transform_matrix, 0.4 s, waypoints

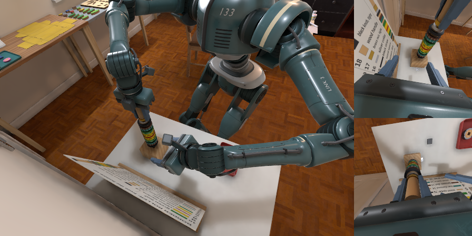R 489 60 274, 0 0 -100, -54 84 0, 29. L 498 189 221, 27 -75 -61, -94 -34 0, 74. Base. Camera 580 454 728, -31 -53 -79, -80 59 -8
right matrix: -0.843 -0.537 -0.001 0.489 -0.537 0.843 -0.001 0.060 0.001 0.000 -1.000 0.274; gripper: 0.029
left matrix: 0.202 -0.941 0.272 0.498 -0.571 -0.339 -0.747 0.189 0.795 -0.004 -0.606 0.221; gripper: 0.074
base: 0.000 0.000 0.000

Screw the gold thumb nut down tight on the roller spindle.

right matrix: -0.947 0.323 0.002 0.489 0.323 0.947 -0.010 0.060 -0.005 -0.009 -1.000 0.274; gripper: 0.021
left matrix: 0.202 -0.941 0.272 0.498 -0.572 -0.339 -0.747 0.189 0.795 -0.004 -0.606 0.221
